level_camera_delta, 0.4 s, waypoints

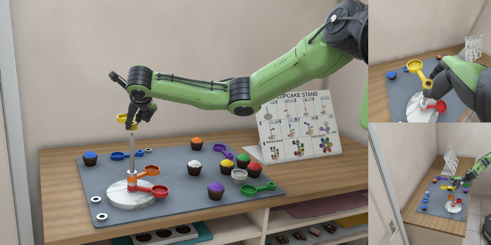R -141 403 1095, -37 91 20, 47 0 88, 15, tips 15 25 124, 15 65 125, 7 45 63, -10 43 55. Base. Camera 671, 2 34 94, 100 -5 0

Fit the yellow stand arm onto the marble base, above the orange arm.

R500594501500500500485t502521494i503480493m500500500r500499500 B500500500
